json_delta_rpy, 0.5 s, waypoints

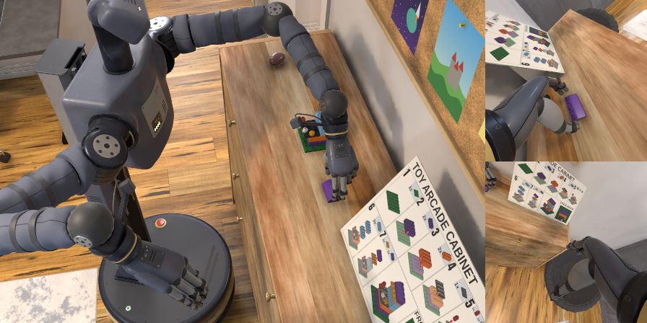R 337 -509 277, 0 0 -100, 100 0 0, 96, tips 15 -12 123, 21 106 124, 4 106 125, -13 107 122, -28 104 102. L 603 -31 40, 0 0 -100, -39 92 0, 71, tips 15 -4 124, 24 -90 125, 6 -89 125, -10 -40 66, -21 -39 59. Base. Camera 606 -930 1187, -17 62 -77, 97 22 -4

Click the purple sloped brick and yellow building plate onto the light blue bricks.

{"right": {"position": {"x": 0.0, "y": 0.2, "z": -0.2}}, "left": {"position": {"x": -1.0, "y": -2.0, "z": -22.2}, "rotation": {"roll": 0.0, "pitch": 0.0, "yaw": -0.6}, "thumb": {"thumb_x": -0.1, "thumb_y": 0.3, "thumb_z": 0.0}, "index": {"index_x": 0.0, "index_y": -0.4, "index_z": -0.1}, "middle": {"middle_x": 0.0, "middle_y": -0.6, "middle_z": 0.1}, "ring": {"ring_x": -0.1, "ring_y": 0.3, "ring_z": -0.4}, "little": {"little_x": 0.7, "little_y": 0.3, "little_z": 0.0}}}
